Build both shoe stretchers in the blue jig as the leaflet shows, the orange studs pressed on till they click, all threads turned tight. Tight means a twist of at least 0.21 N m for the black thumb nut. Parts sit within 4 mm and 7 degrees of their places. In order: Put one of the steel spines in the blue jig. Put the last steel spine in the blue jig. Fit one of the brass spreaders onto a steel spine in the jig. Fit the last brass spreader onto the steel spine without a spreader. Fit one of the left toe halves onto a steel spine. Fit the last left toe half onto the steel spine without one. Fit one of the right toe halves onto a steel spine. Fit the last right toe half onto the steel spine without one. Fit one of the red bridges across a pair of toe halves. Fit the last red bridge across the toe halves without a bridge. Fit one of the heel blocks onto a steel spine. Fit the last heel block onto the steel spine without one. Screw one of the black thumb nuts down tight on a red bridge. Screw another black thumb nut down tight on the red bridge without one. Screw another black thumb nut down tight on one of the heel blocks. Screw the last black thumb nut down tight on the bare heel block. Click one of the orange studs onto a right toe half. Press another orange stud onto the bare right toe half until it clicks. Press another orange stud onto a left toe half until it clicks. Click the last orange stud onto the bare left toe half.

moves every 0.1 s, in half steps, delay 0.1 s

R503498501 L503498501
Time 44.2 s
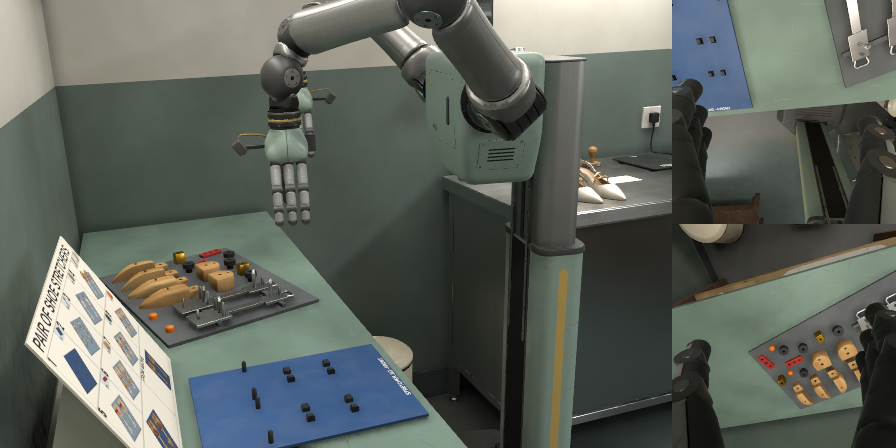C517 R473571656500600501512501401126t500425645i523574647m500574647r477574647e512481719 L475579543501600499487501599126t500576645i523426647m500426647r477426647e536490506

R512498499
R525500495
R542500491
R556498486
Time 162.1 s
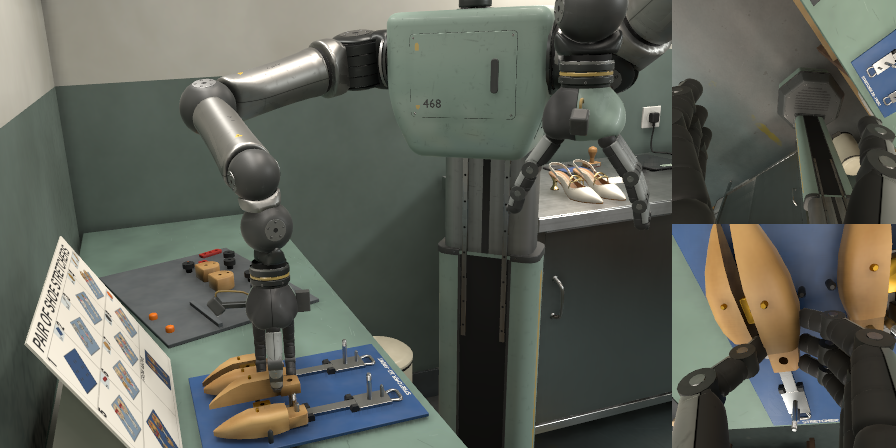C517 R471628476500600490489509599021t500479644i523520646m500519646r477519646e441532545 L572557446501600500411501545126t500576645i523426647m500426647r477426647e638468476

hold
R499502503
R499504503
R501506502
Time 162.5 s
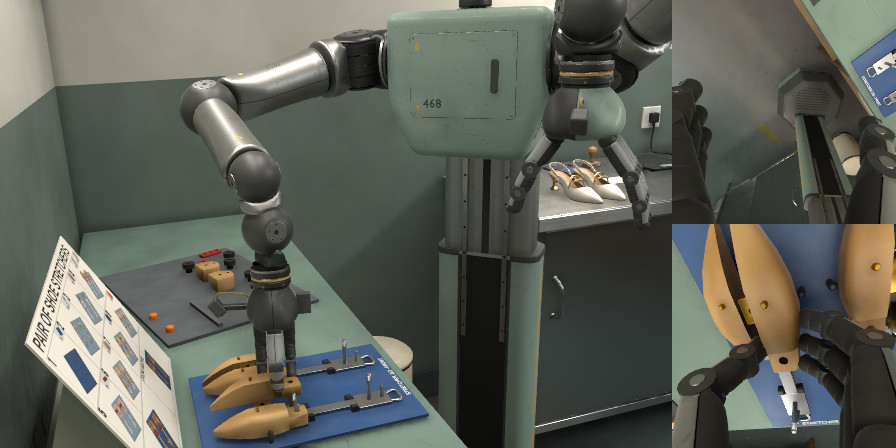C517 R471629476500600490489510599021t500479644i523520646m500519646r477519646e441533545 L572557446501600500411501545126t500576645i523426647m500426647r477426647e638468476

R501508502500498500500
R501508502500496500500
R501508502
R501510502500498500500
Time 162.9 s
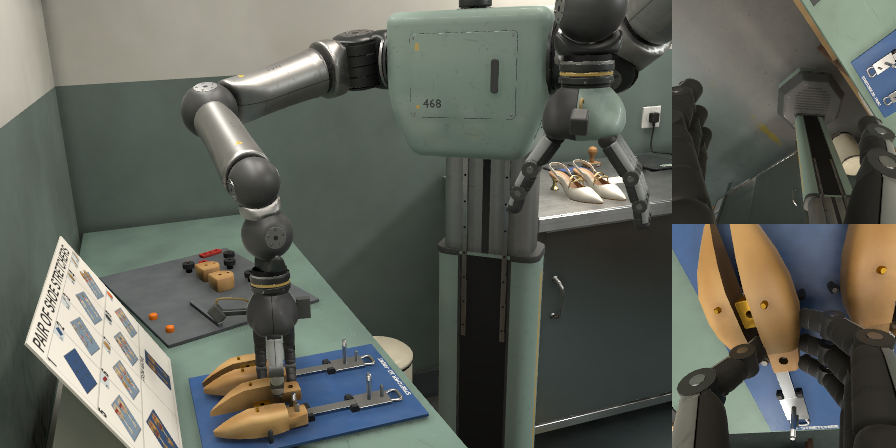C517 R472631476500600491487509599021t500479644i523520646m500519646r477519646e442534545 L572557446501600500411501545126t500576645i523426647m500426647r477426647e638468476

R499510503
R499508503
R499510503
R499510503
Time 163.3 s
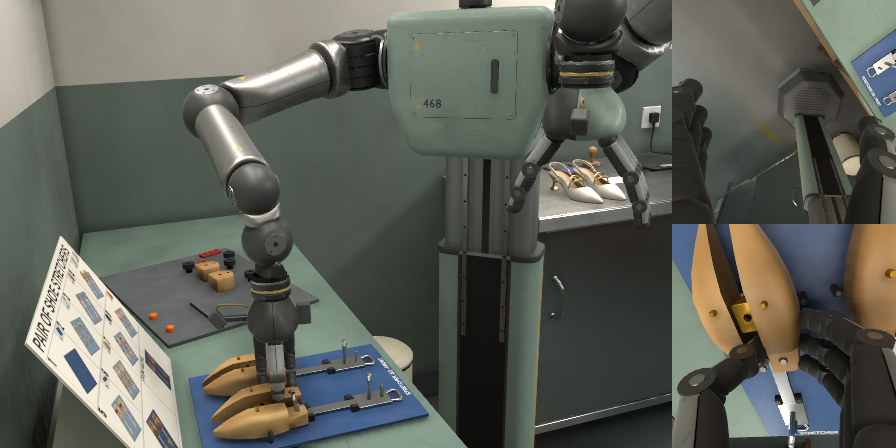C517 R472633476501600491487509599021t500479644i523519646m500519646r477519646e443535545 L572557446501600500411501545126t500576645i523426647m500426647r477426647e638468476

R499508503
hold
R501500504
hold
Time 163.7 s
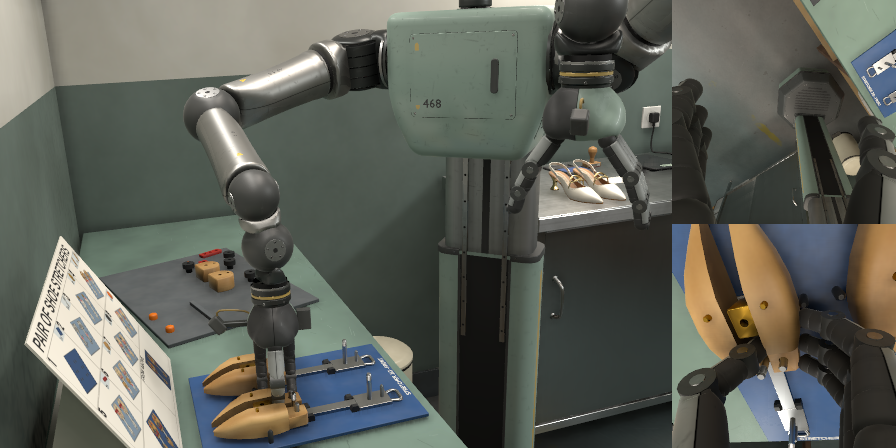C517 R472635476501600491487509599021t500479644i523519646m500519646r477519646e443535545 L572557446501600500411501545126t500576645i523426647m500426647r477426647e638468476

R499500503
hold
hold
R499500503t500515495i500490497m500491497r500492498
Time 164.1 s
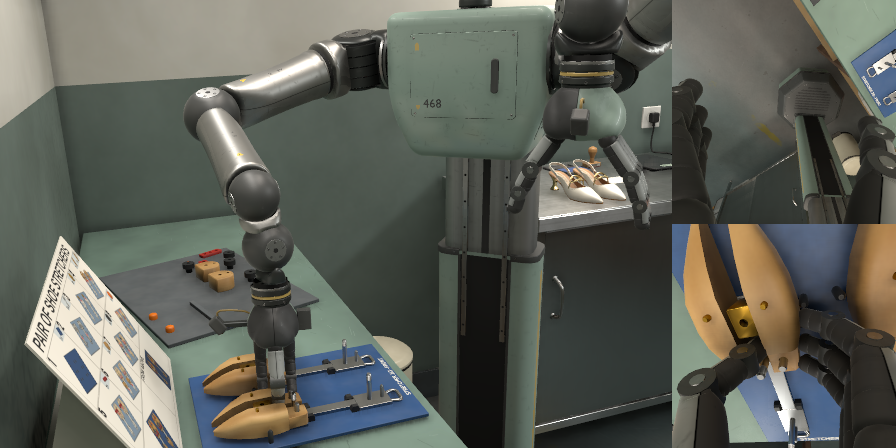C517 R472635476501600491487509599021t500479644i523519646m500519646r477519646e443536545 L572557446501600500411501545126t500576645i523426647m500426647r477426647e638468476

R499502503t500505498i500497499m500497499r500497499
R501500504t500499500i500501500m500501500r500501500
hold
R499498503t500499500i500501500m500501500r500501500
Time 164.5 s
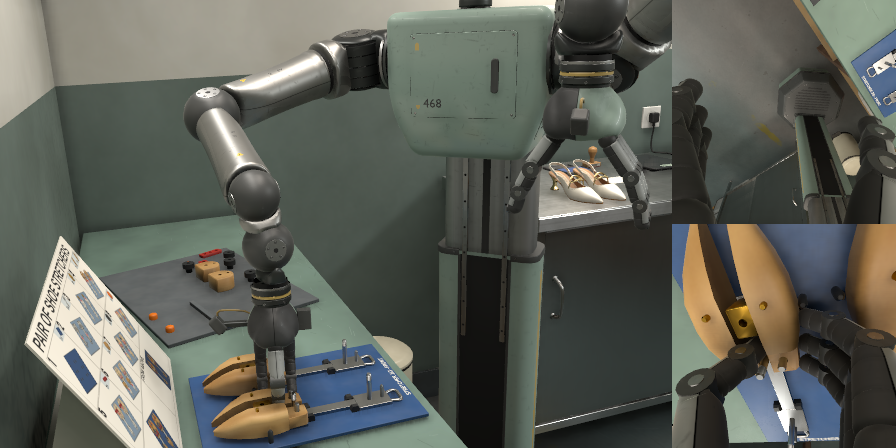C517 R472635476500600491487509599025t500477644i523521646m500520646r477520646e443536545 L572557446501600500411501545126t500576645i523426647m500426647r477426647e638468476

R499494503i500501500m500501500r500501500
R501480502t500499500i500502500m500502500r500502500
R502466503t500501500i500501500m500500499r500500499
R502454503i500499500m500499500
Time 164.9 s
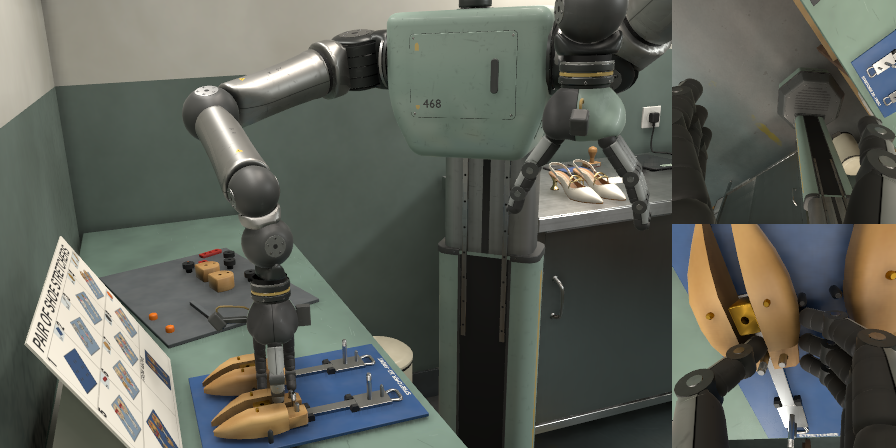C517 R472632476500600491487509599027t500476644i523522646m500521646r477522646e442534545 L572557446501600500411501545126t500576645i523426647m500426647r477426647e638468476

R499450506i500499500m500501500r500500499
R495456521500506500500t500499500i500501500r500501501
R488468542500514500500i500501500
R479476565500524500500r500501501e467476544
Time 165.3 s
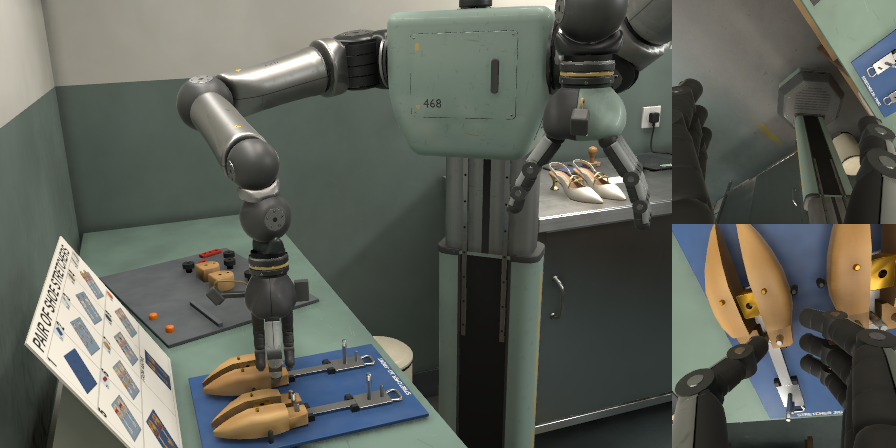C517 R470623480500600490492510599027t500477644i523522646m500522646r477522646e438530550 L572557446501600500411501545126t500576645i523426647m500426647r477426647e638468476

R471484585502532499500e462466555
R468494599502536499500
R469500604502538499500
R469502604502538499500
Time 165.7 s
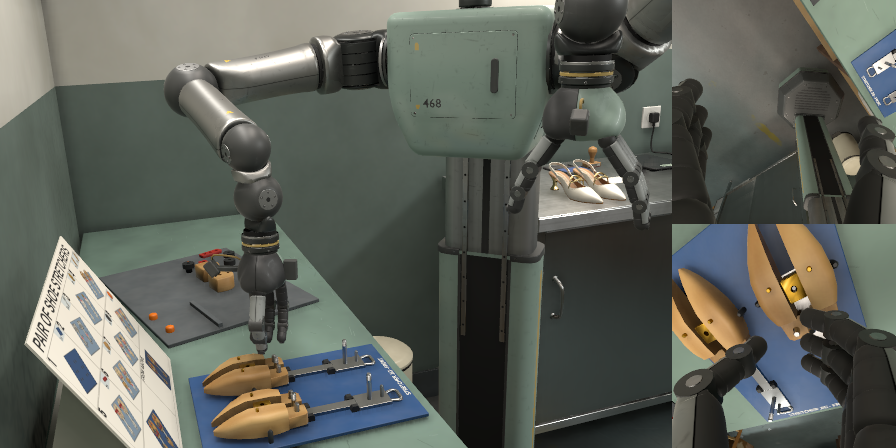C517 R464621500498600491518509598028t500476644i523522646m500522646r477522647e429526566 L572557446501600500411501545126t500576645i523426647m500426647r477426647e638468476

R468502602503538501500
R467502605503538501500
R469502604502538499500
R468502602502538499500
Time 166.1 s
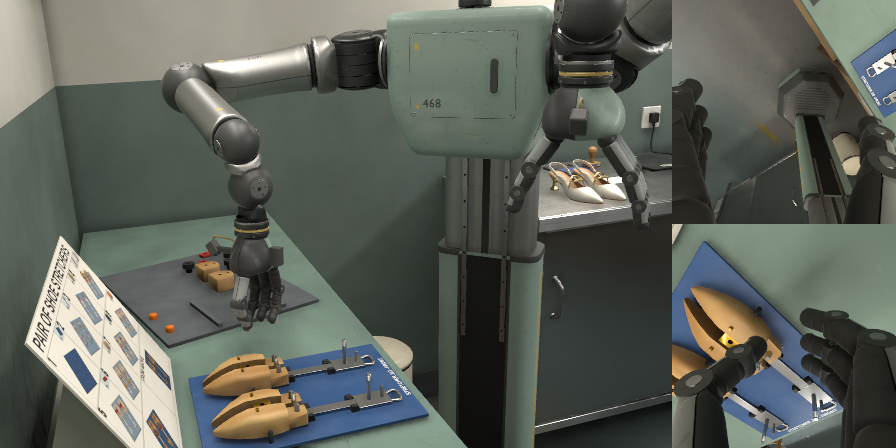C517 R456622522496600493545508589028t500476644i523522646m500522646r477522647e424526586 L572557446501600500411501545126t500576645i523426647m500426647r477426647e638468476

R467502605502538499500
R470502601502536499500
R470502601502536499500
R468502602502538499500
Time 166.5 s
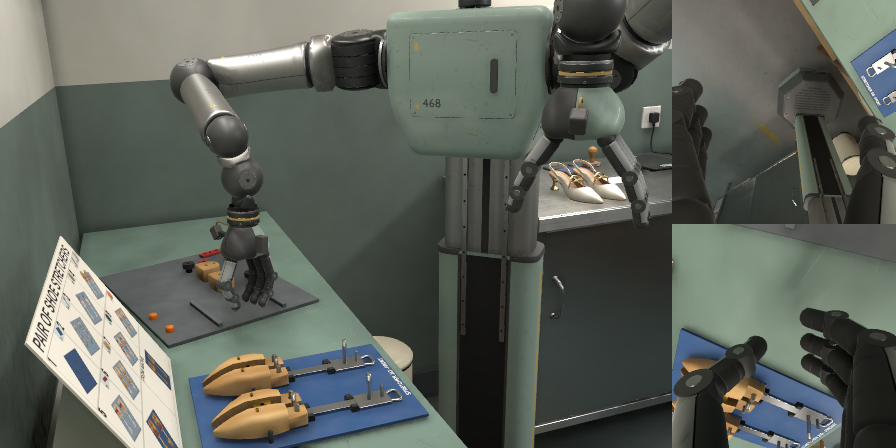C517 R449622545495600495568507573028t500476644i523522646m500522646r477522647e424524610 L572557446501600500411501545126t500576645i523426647m500426647r477426647e638468476

R468502602502538499500
R468502602502538499500
R468502602500538500500
R469502604502538499500
